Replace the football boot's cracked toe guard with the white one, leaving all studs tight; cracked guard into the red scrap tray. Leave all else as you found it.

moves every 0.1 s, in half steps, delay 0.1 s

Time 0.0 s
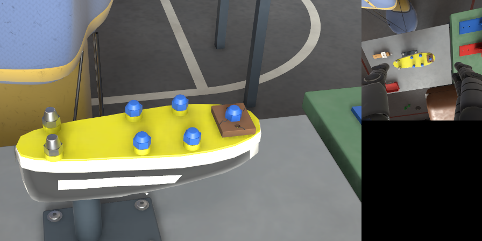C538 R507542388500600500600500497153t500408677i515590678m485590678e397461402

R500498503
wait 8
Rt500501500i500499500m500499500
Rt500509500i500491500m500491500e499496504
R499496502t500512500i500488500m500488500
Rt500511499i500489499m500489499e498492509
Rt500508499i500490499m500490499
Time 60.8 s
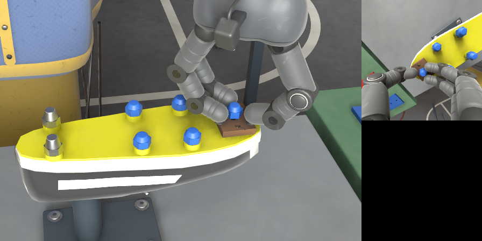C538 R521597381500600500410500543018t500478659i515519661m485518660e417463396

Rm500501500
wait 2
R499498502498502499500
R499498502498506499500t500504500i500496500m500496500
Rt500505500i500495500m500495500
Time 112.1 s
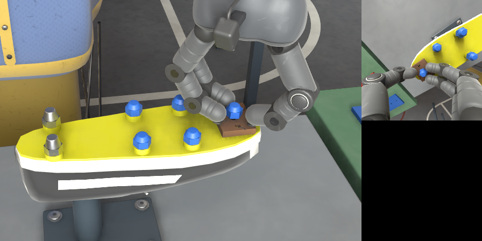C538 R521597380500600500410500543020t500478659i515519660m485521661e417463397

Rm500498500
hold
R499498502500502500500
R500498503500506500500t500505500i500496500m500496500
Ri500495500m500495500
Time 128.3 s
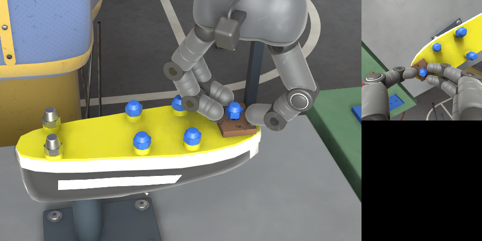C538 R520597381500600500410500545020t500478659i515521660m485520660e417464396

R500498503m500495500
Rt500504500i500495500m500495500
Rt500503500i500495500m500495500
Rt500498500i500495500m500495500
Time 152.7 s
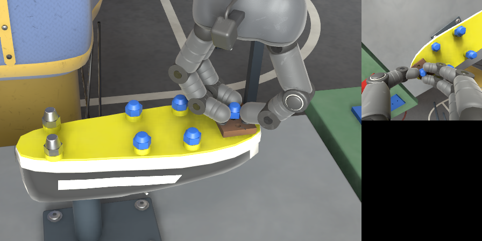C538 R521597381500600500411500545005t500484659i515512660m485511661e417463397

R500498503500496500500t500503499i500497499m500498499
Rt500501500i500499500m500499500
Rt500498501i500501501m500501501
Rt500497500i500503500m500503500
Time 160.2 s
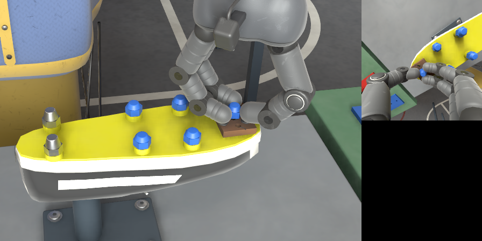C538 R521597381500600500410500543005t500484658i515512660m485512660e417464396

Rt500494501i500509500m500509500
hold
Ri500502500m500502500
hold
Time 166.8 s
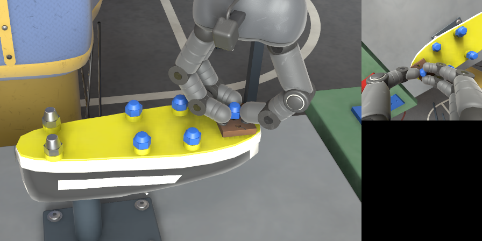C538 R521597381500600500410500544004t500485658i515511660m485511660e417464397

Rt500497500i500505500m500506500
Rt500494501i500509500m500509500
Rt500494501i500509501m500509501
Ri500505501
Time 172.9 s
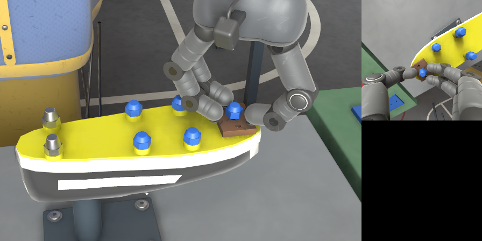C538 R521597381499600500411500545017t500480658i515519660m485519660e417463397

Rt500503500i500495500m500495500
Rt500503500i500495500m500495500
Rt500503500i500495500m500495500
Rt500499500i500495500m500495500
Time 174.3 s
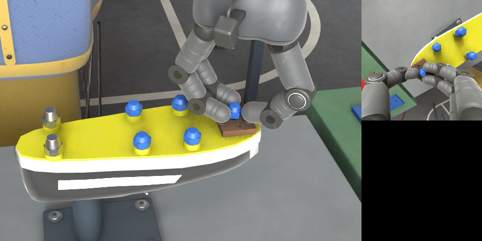C538 R521597381500600499410500543009t500482658i515513660m485513660e417463397

Ri500508500m500509500
Rt500499501i500506500m500507500
Rm500504500
Ri500501500
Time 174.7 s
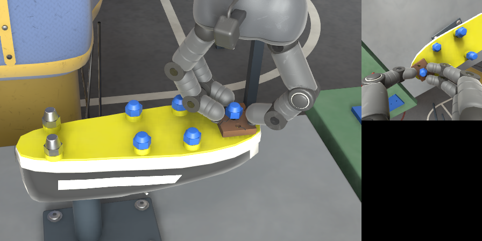C538 R521597381500600499410500543021t500478659i515521660m485521661e417463397

hold
Rm500499500
R499500502500502500500
R499500502500504500500t500505500i500495500m500495500
R499498502m500494500
R499498502500502500500t500505500i500495500
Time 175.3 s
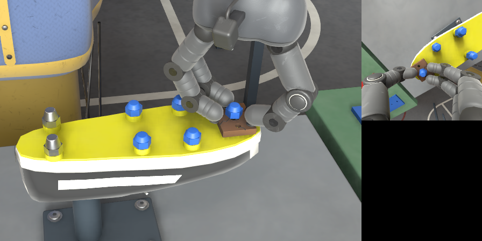C538 R521597381500600500411500545016t500480659i515519660m485518660e417463397

Rt500504500i500494500m500494500
R500498503i500495500m500494500
Rt500498500i500494500m500494500
Ri500494499m500494499
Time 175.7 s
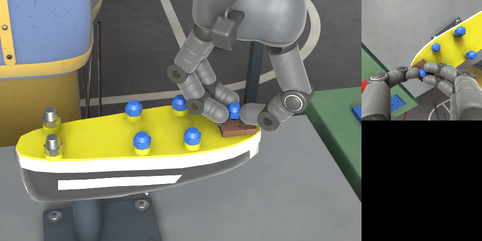C538 R520597380500600500411500545007t500484659i515513661m485513661e417463397

Rt500501499i500499499m500498499
R502498501500498500500t500504498i500499498m500498498
Rt500506497i500498498m500497497
R502498501500498500500i500497498m500496497
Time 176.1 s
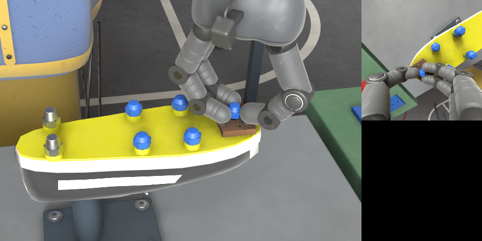C538 R520597381500600500411500545005t500483659i515511660m485511661e417463397

R499498502500496500500t500503499m500496498
Rt500501500i500499500m500499500
Rt500498500i500501500m500501500
Rt500497500i500503500m500503500
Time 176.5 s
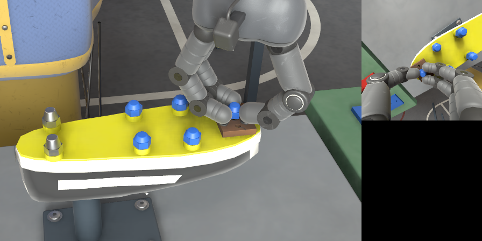C538 R520597381500600500410500543004t500485658i515510660m485511660e417463397

Rt500496500i500504500m500504500
Rt500495500i500505500m500505500
Ri500508500m500509500
Rm500508500
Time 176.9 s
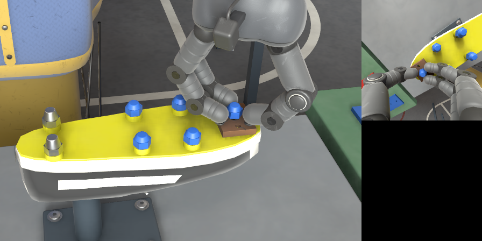C538 R520597380500600500410500543016t500479658i515516660m485517660e417463397

Rm500504500
hold
hold
R500498503500502500500
R500496503500506500500t500506500i500496500m500495500
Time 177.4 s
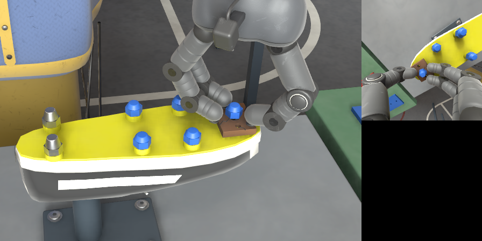C538 R520597381500600500410500543021t500478658i515521660m485521660e417463397

Ri500495500
R500498503m500495500
Rt500503500i500495500m500495500
Rt500503500i500495500m500495500
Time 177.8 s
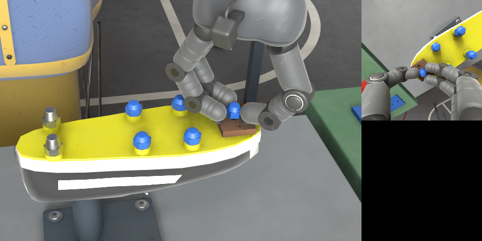C538 R521597381500600500411500546011t500483658i515516660m485516660e417464396

Rt500498500i500495500m500495500
Rt500497500i500495500m500495500
Ri500501500m500494499
Rt500501500i500500499m500499499
R502498501500498500500t500504499i500499499m500499498
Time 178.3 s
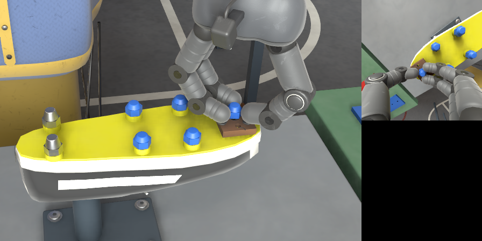C538 R520597381500600500411500545007t500482659i515512660m485510661e417464396

R502498501500496500500t500505498i500496499m500498498
R502498501500496500500i500497499m500497498
Rt500501499i500500499m500500499
Rt500496500i500505500m500505500
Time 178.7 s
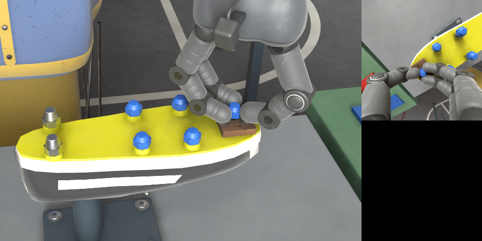C538 R521597381500600500410500543004t500485658i515511660m485511660e417464397

Rt500494500i500509500m500509500
Rt500494501i500508501m500509500
hold
Ri500502500m500502500
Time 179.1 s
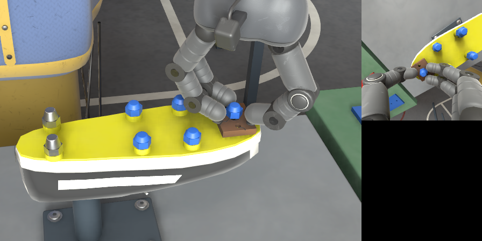C538 R521597381500600500410500543019t500478659i515520660m485520660e417464397

hold
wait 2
R499498502500502500500
R498498503500504500500t500506500i500496500m500496500
Ri500495500m500495500
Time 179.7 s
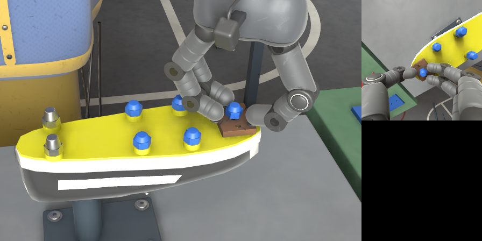C538 R521597381500600500410500544020t500478659i515520660m485521660e417464397

R499498502t500506500i500495500m500495500
Rt500504500i500495500m500495500
Rt500498500i500495500m500495500
Ri500495500m500495500
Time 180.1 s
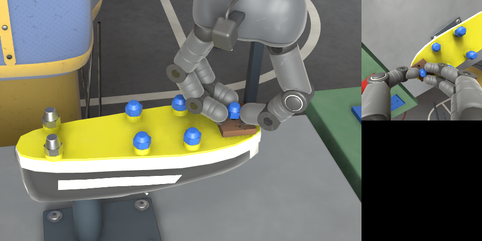C538 R521597381500600500411500545008t500484659i515514660m485515660e417464396

Ri500495500m500495500
Ri500495500m500495500
Rt500501499i500500499m500499499
R502498501500498500500t500504499i500499499m500499499
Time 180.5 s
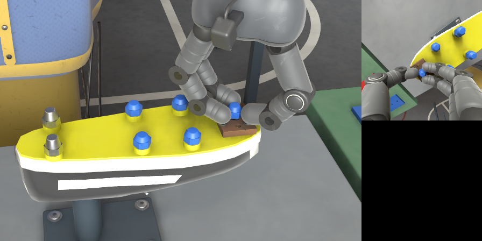C538 R520597381500600500411500545007t500481659i515510661m485511661e416464396

Rt500505498i500498498m500498498
R502498501500496500500t500505498i500497498m500496498
Rt500501499i500500499m500499499
Rt500497500i500506500m500505500
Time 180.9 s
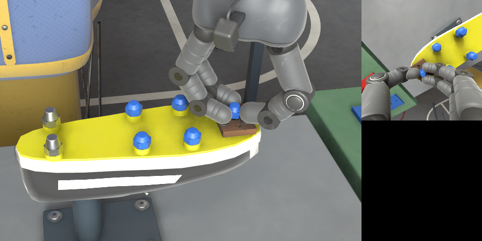C538 R520597381500600500410500543004t500484658i515510660m485511660e417464396

Rt500494501i500510501m500509500
Rt500494501i500510501m500509500
Ri500506500
hold
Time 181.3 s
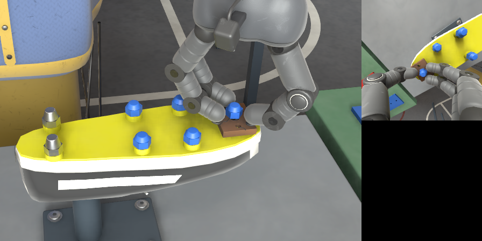C538 R521597381500600500410500543020t500478659i515520660m485520660e417464396

hold
Rm500499500
Rm500499500
Rt500501500
hold
R499498502500504500500
R499498502500506500500t500504500i500496500m500496500
Rt500505500i500495500m500495500
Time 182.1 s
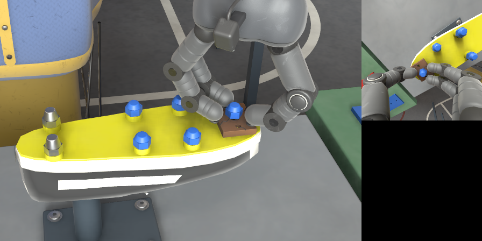C538 R521597381500600500410500544020t500478659i515521660m485520660e417464396

Ri500495500m500495500
Rt500504500i500495500m500495500
Rt500503500i500495500m500495500
Rt500503500i500495500m500495500
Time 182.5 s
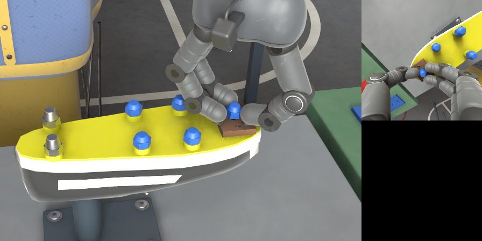C538 R520597380500600500411500545010t500483659i515515660m485515660e416464396

Rt500498499i500495500m500494499
Ri500495500m500494499
R500498503t500501499i500500499m500499499
R500498503498498499500t500504499i500499499m500498499
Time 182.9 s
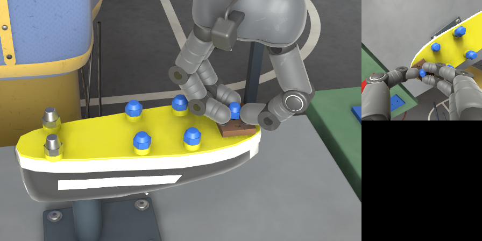C538 R520597381500600500411500545006t500482659i515510660m485511661e416464396

R502498501498496499500t500506498i500498498m500497497
R500496503500496500500t500504498m500497498
Rt500500499i500499500m500499500
Rt500498500i500501500m500501500
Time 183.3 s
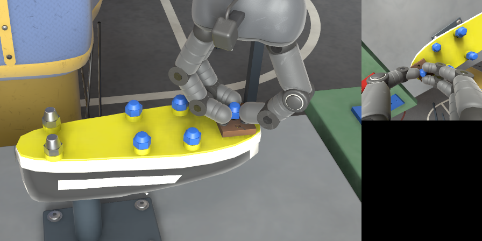C538 R521597381500600500410500543004t500485658i515510660m485511660e416464396

Rt500496500i500502500m500503500
Rt500496500i500504500m500504500
Rt500495500i500505500m500505500
Rt500496500i500510500m500508500
